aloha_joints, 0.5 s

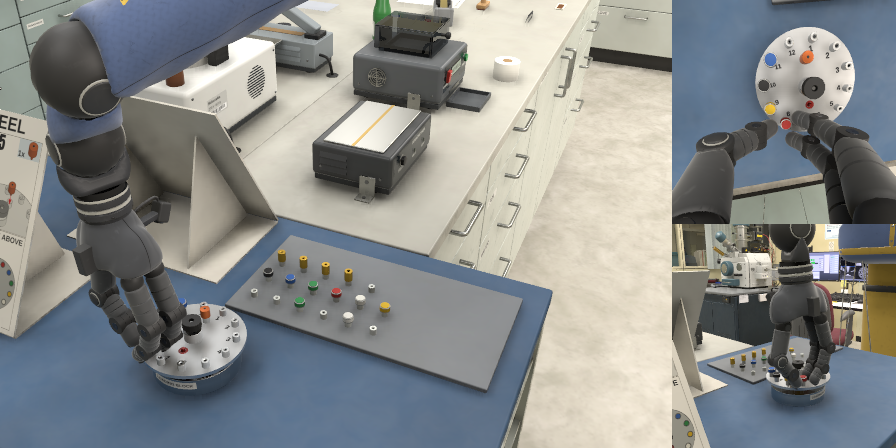R joints 88 -9 -124 44 -65 28 -15, 923 134 72, -10 3 -99, -95 29 10, 13, tips 0 -20 176, 15 19 179, -15 13 177. Torso joints 876. Base. Camera 490 667 659, 27 -79 -55, -95 -32 0
[1.543, -0.149, -2.165, 0.763, -1.142, 0.485, -0.269, 0.09, 0.000, -0.020, 0.176, 0.015, 0.019, 0.179, -0.015, 0.013, 0.177, 0.876, 0.000, 0.000, 0.000]

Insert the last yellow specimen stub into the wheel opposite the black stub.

[1.578, -0.121, -2.151, 0.832, -1.149, 0.478, -0.289, 0.10, 0.000, -0.019, 0.176, 0.015, 0.018, 0.178, -0.015, 0.018, 0.178, 0.876, 0.000, 0.000, 0.000]
